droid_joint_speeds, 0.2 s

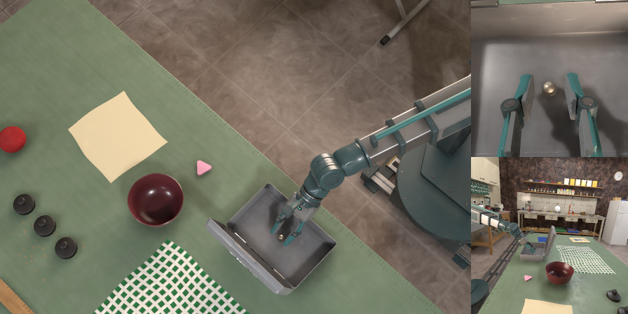R joints 22 80 63 63 24 -41 146, 745 -212 34, 70 0 -72, 0 -100 0, 34. Torso joints 667. Camera 1193 124 1877, -26 -29 -92, -70 72 -3

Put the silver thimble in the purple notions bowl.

[-0.01, 0.00, 0.002, 0.002, 0.00, 0.01, 0.01, 0.65, 0.000]
